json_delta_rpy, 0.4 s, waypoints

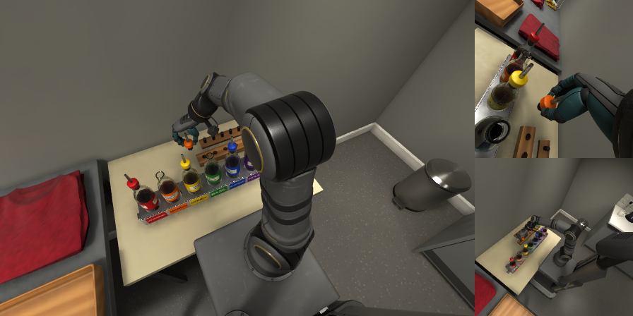R 436 97 228, 0 0 -100, 42 91 0, 20, tips 13 21 104, 19 55 105, 4 54 105. Base. Camera 4 128 733, 51 -24 -83, -43 -90 0

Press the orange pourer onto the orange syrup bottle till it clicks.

{"arm": {"position": {"x": -50.4, "y": 89.4, "z": 26.7}, "rotation": {"roll": 0.2, "pitch": 0.1, "yaw": 0.1}, "grip": 0.08, "thumb": {"thumb_x": 3.1, "thumb_y": 25.1, "thumb_z": -9.1}, "index": {"index_x": -1.7, "index_y": -16.9, "index_z": -6.0}, "middle": {"middle_x": 0.3, "middle_y": -9.7, "middle_z": -3.9}}, "base": {"forward": -0.1, "left": 0.1, "turn_left": 0.0}}
